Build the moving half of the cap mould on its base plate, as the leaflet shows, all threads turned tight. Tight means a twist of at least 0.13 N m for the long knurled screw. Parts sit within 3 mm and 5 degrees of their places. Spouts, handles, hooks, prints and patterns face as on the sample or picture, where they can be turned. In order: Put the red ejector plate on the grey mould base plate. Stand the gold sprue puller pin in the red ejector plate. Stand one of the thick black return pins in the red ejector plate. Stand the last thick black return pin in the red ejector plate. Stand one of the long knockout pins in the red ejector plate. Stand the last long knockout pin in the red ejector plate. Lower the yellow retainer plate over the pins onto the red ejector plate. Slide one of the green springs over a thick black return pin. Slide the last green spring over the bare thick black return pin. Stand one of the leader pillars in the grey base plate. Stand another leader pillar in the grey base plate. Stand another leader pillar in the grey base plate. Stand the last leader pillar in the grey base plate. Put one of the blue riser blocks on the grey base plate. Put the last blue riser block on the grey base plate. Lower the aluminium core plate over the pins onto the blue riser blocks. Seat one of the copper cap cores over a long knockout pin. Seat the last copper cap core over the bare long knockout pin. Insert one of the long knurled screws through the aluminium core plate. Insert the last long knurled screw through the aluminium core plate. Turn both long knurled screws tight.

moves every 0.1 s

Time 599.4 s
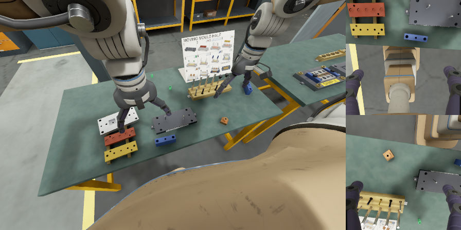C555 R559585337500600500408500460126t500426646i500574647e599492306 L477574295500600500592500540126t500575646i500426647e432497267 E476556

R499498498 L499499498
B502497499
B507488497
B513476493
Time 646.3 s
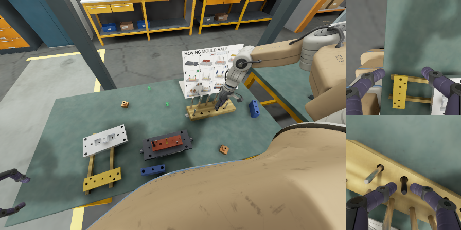C555 R570638358500600500423500436020t500481645i500518646e597536323 L374613251500600500460500592059t500538646i500462646e360527203 E476556

hold
hold
Rt500504501i500495500
Ri500496500
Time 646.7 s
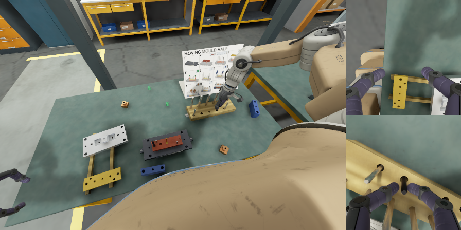C555 R570638358500600500423500436011t500486646i500513646e597536323 L374613251500600500460500592059t500538646i500462646e360527203 E476556

Rt500504500
Rt500503498i500495498
Rt500506497i500490496
hold
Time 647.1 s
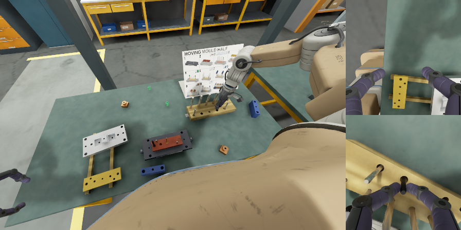C555 R570638358500600500423500436006t500488645i500511646e597536323 L374613251500600500460500592059t500538646i500462646e360527203 E476556

hold
R500489499t500509496i500486494
R500480498t500512495i500483492
R499476497i500483492
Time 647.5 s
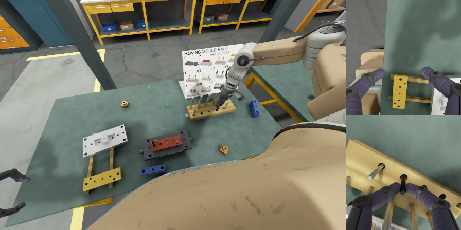C555 R570634358500600500423500436004t500489645i500510646e599534323 L374613251500600500460500592059t500538646i500462646e360527203 E476556

R495477495i500483492
R484483485501500501500i500482492
R472490473502500502500
R464494466503500503500
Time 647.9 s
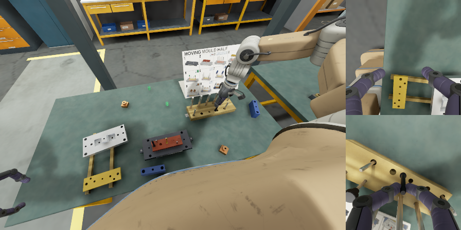C555 R562627352498600503423500436004t500489645i500510646e601531321 L374613251500600500460500592059t500538646i500462646e360527203 E476556

R461497464504500504500
R459497463504500504500t500511495i500483492
R459497462503500505500e480500511
R459498461503500505500t500510496i500485493e473499514
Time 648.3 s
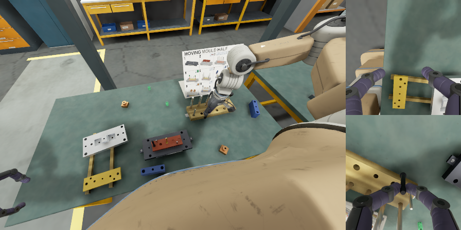C555 R544626336493599509423500436004t500489645i500509646e596532324 L374613251500600500460500592059t500538646i500462646e360527203 E476556

R460498462503500504500
R460498462503500504500
R460498464503500504500
R462499464503500504500t500509496
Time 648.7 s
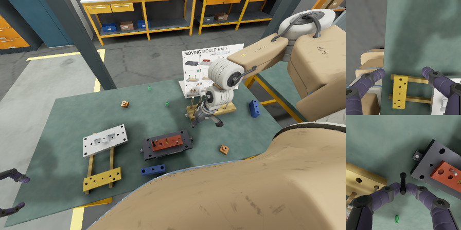C555 R526626321487598514423499436004t500489646i500510646e577533332 L374613251500600500460500592059t500538646i500462646e360527203 E476556

R464500465503500504500i500486493
R470501471503500504500
R476502477502500503500e453503497
R486505485501500502500
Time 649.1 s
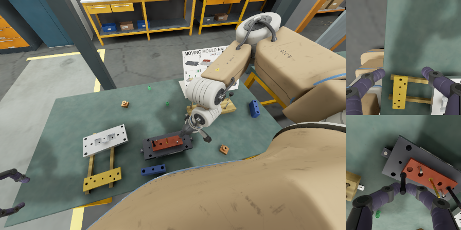C555 R512627309482597519424499435004t500489646i500509646e553535333 L374613251500600500460500592059t500538646i500462646e360527203 E476556

R494508492
Rt500510496i500485493
R502501499
hold
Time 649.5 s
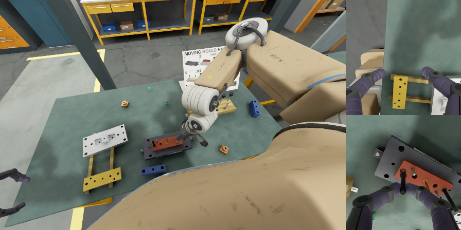C555 R510629307482596519424498435004t500489646i500509646e549537332 L374613251500600500460500592059t500538646i500462646e360527203 E476556

hold
R501504499501501500500
R501509499502501500500
R501507499
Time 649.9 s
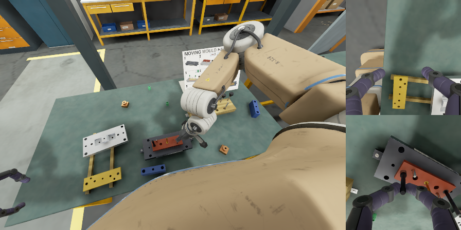C555 R510632307482596520423499436004t500489646i500509646e548540332 L374613251500600500460500592059t500538646i500462646e360527203 E476556

R501503498
R502501498
R503500498
R503500498
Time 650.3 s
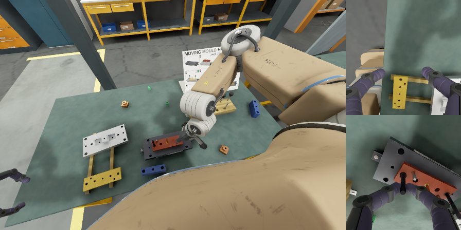C555 R510633306482596521423499436004t500489646i500509646e547541332 L374613251500600500460500592059t500538646i500462646e360527203 E476556

hold
R499499502496500495500
R496499506490500490500
R493499508487500488500
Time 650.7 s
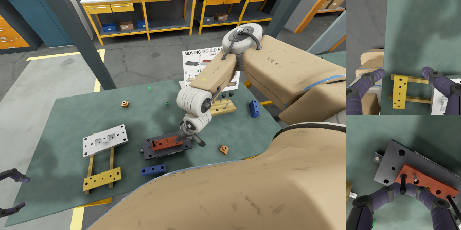C555 R510633307489598514423501436004t500489646i500509646e548539332 L374613251500600500460500592059t500538646i500462646e360527204 E476556

R493500507488500489500
R496499504493500494500
hold
R502499499500500500500
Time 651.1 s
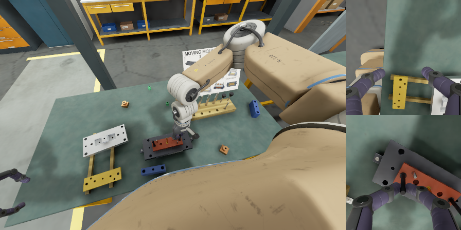C555 R508633309499600502423501436004t500489646i500509646e548538332 L374613251500600500460500592059t500538646i500462646e360527203 E476556

hold
R501499499500500500500t500507497i500489495
Rt500502499i500496499
Rt500499500i500501500
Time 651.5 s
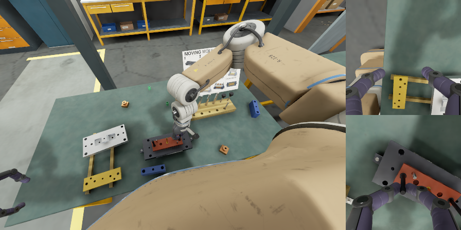C555 R507633309499600502423501436005t500488646i500510646e547538332 L374613251500600500460500592059t500538646i500462646e360527203 E476556

Rt500497500i500503500
Rt500495500i500505500
Rt500494500i500506500
Rt500497500
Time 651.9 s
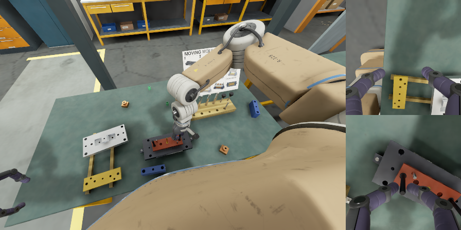C555 R507633309499600502423501436014t500483646i500514646e547538332 L374613251500600500460500592059t500538646i500462646e360527203 E476556

hold
hold
hold
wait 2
R502497500
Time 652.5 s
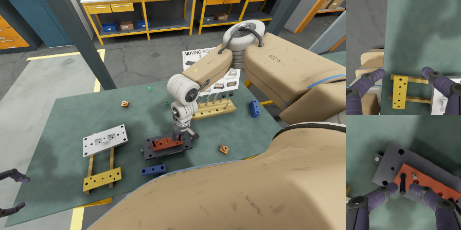C555 R507633309499600502423501436018t500482646i500517646e547538332 L374613251500600500460500592059t500538646i500462646e360527203 E476556

R502491500
R501483499
R501478499
R502478501
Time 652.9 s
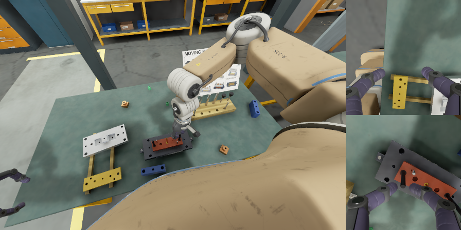C555 R507627309499600503423501436018t500482646i500517646e548534332 L374613251500600500460500592059t500538646i500462646e360527203 E476556

R509486511500499500500
R515494523499498500500e524491503
R521499534499497500500
R525501540499496500500
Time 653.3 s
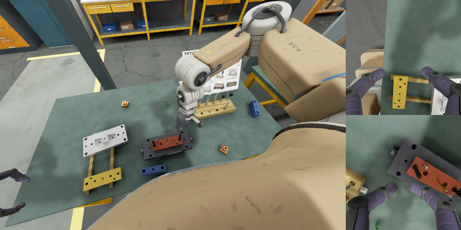C555 R513624318499600502425500434018t500482646i500517646e558530333 L374613251500600500460500592059t500538646i500462646e360527204 E476556

R527502542500495500500
R527502542500495499500
R526502541500496499500
R523502537500497500500
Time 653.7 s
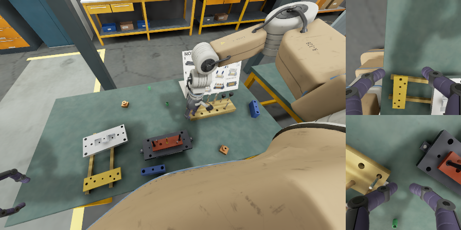C555 R524625337500600500429500429018t500482646i500517646e571530333 L374613251500600500460500592059t500538646i500462646e360527203 E476556

R520502531500497500500
R516501525501497500500
R511504516501498500500
R506509508
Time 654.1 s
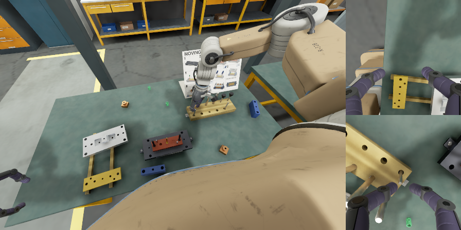C555 R531627348499600500432499426018t500482646i500517646e575530332 L374613251500600500460500592059t500538646i500462646e360527203 E476556

R503512503
R501513500e494505502
R500511499
R501509499
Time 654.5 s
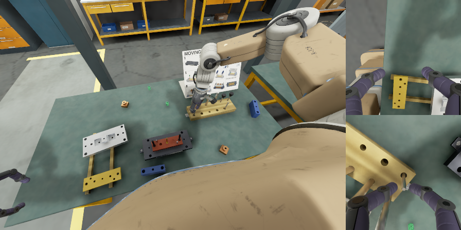C555 R531633349500600500432500426018t500482646i500517646e574533332 L374613251500600500460500592059t500538646i500462646e360527203 E476556

R502506499
hold
hold
hold
R500498499t500504500i500496500
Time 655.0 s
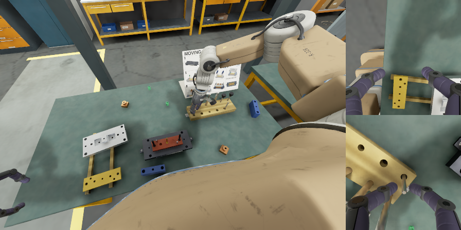C555 R532634349500600500432500426018t500482646i500517646e574534332 L374613251500600500460500592059t500538646i500462646e360527203 E476556

hold
Rt500504500i500495500
R501499499t500504500i500495500
Rt500504500i500495500
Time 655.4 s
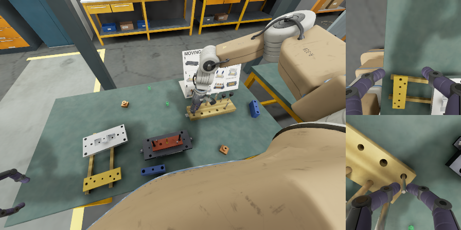C555 R532634349500600500432500426007t500488646i500512647e574534332 L374613251500600500460500592059t500538646i500462646e360527203 E476556

Rt500504500i500495500
Rt500502500i500498500
Rt500502499i500495498
Rt500506497i500491495
Ri500490495
R501498499t500507497i500489495
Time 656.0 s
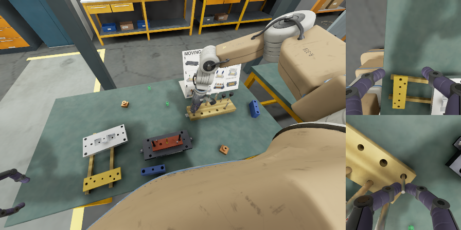C555 R532634349500600500432500426003t500490646i500509646e574534332 L374613251500600500460500592059t500538646i500462646e360527203 E476556

R501490499t500511495i500484493
R501481499i500483492
R500476497500499500500t500512495i500482492
R496477494
